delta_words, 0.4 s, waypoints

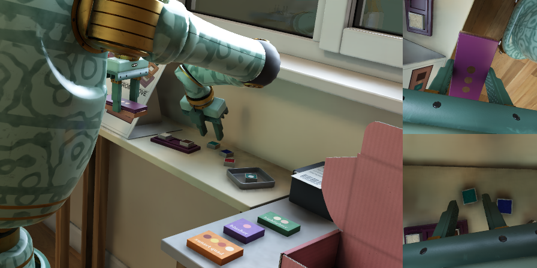R 70 467 1437, 29 84 46, 84 0 -54, 40. L -155 397 1387, 0 100 0, -59 1 -81, 49. Base. Camera 513, 3 31 95, 100 -9 0

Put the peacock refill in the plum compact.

R right 9 down 25 away 16 tipaway 0 L right 0 tipaway 0 close 10 B500500500
